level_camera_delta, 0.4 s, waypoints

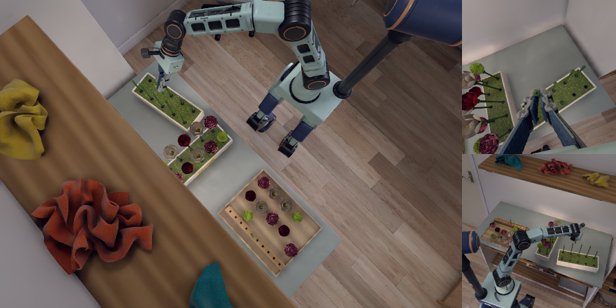R -279 928 444, -41 87 -29, -58 0 81, 7. Base. Camera 1260, 0 98 18, 100 0 0

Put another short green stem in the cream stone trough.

R442597592501516500494 B500500500
